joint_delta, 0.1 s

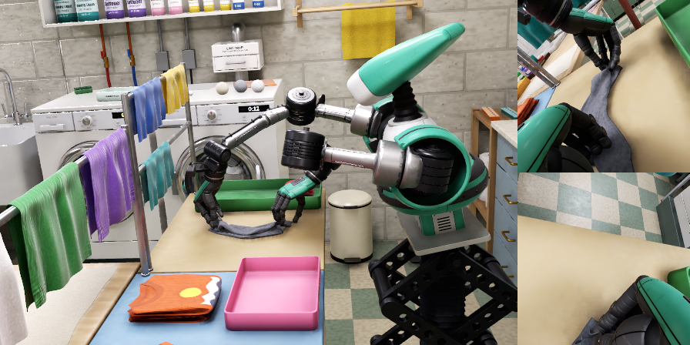R joints 117 22 -118 73 94 -73 87, 616 -113 25, -27 21 -94, 74 -57 -35, 0, tips 13 40 126, 17 52 126, 3 50 126, -13 47 122, -28 49 109. L joints 112 -7 -106 107 60 -101 130, 395 -118 23, 17 5 -98, -95 -27 -17, 32, tips 15 -23 124, 21 -70 125, 4 -71 126, -12 -71 122, -27 -74 109. Torso joints 200. Base. Camera 369 1550 675, 6 -96 -29, -100 -4 -8

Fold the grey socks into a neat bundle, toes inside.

Rt504527489i502485494m502492496r500500500l500501500 L475501504497478488495501t500500500m500501499r500500500l500500500 B500500500
